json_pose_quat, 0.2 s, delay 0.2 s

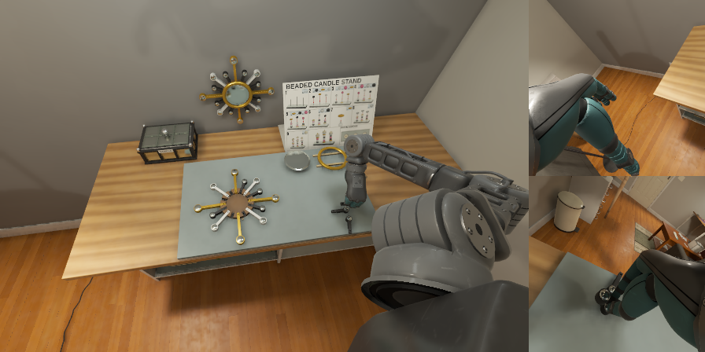R 52 -578 70, 1 -1 -100, -35 94 -1, 0, tips 15 35 125, 16 56 126, 7 44 65, -10 41 58. L 548 119 442, 0 0 -100, -100 0 0, 96, tips 15 12 123, 21 -106 124, 4 -106 125, -13 -107 122. Base. Head -68 54. Camera 188 -68 814, 22 -55 -81, -93 -38 0
{"right": {"position": [0.052, -0.578, 0.070], "rotation": [0.001, -0.177, 0.984, -0.007], "gripper": 0.000, "thumb": [0.015, 0.035, 0.125], "index": [0.016, 0.056, 0.126], "middle": [0.007, 0.044, 0.065], "ring": [-0.010, 0.041, 0.058]}, "left": {"position": [0.548, 0.119, 0.442], "rotation": [0.000, 0.707, -0.707, 0.000], "gripper": 0.096, "thumb": [0.015, 0.012, 0.123], "index": [0.021, -0.106, 0.124], "middle": [0.004, -0.106, 0.125], "ring": [-0.013, -0.107, 0.122]}, "base": [0.000, 0.000, 0.000], "head": [-1.184, 0.940]}

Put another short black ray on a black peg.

{"right": {"position": [0.159, -0.520, 0.076], "rotation": [-0.007, -0.009, 1.000, -0.023], "thumb": [0.015, 0.043, 0.122], "index": [0.017, 0.048, 0.124], "ring": [-0.010, 0.043, 0.057]}}
